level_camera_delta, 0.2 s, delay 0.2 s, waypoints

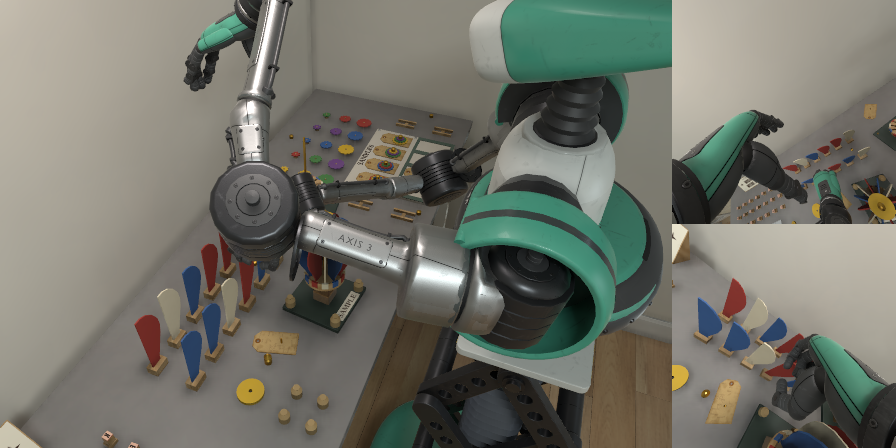R -149 790 740, 1 100 -1, -93 1 37, 8, tips 18 31 107, 18 64 108, 6 44 74, -10 40 66, -22 39 59. L -157 433 799, 0 100 0, 92 0 -39, 96, tips 15 12 123, 21 -106 124, 4 -106 125, -13 -107 122, -28 -104 102. Base. Camera 975, 0 68 74, 100 0 0

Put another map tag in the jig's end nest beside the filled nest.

R524597466499501498499t500500500i500500500m500500499r500500499l500500500 L501499500500500500500 B500500499
